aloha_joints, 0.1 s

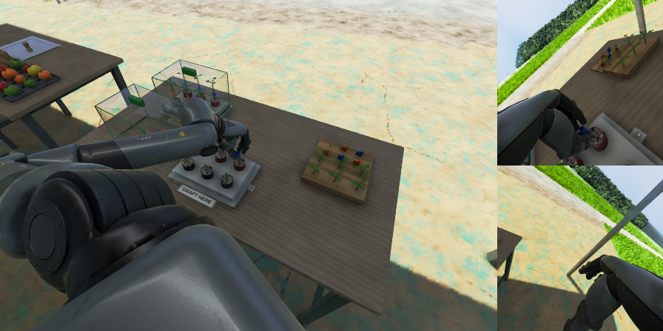R joints 59 92 -17 118 91 -93 44, 514 -304 1319, 0 0 -100, 100 0 0, 96, tips 17 -13 122, 29 106 123, 6 107 125, -18 107 121. L joints -48 60 22 131 45 -46 28, 381 470 920, 4 -1 -100, -99 -14 -3, 18, tips 17 -28 123, 25 -64 125, 6 -62 124, -13 -41 62. Torso joints 695. Base. Head 52 50. Camera 98 60 1445, 40 50 -77, 78 -62 0
[-0.841, 1.043, 0.381, 2.289, 0.777, -0.799, 0.495, 0.19, 0.017, -0.028, 0.123, 0.025, -0.064, 0.125, 0.006, -0.062, 0.124, -0.013, -0.041, 0.062, 1.038, 1.614, -0.305, 2.058, 1.595, -1.620, 0.765, 1.00, 0.017, -0.013, 0.122, 0.029, 0.106, 0.123, 0.006, 0.107, 0.125, -0.018, 0.107, 0.121, 0.695, 0.000, 0.000, 0.000, 0.899, 0.873]

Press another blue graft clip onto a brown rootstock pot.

[-0.847, 1.046, 0.396, 2.297, 0.788, -0.807, 0.495, 0.19, 0.017, -0.029, 0.123, 0.025, -0.064, 0.125, 0.006, -0.063, 0.124, -0.013, -0.040, 0.066, 1.037, 1.615, -0.304, 2.059, 1.596, -1.619, 0.765, 1.00, 0.017, -0.013, 0.122, 0.029, 0.106, 0.124, 0.006, 0.107, 0.125, -0.018, 0.107, 0.121, 0.695, 0.000, 0.000, 0.000, 0.898, 0.873]
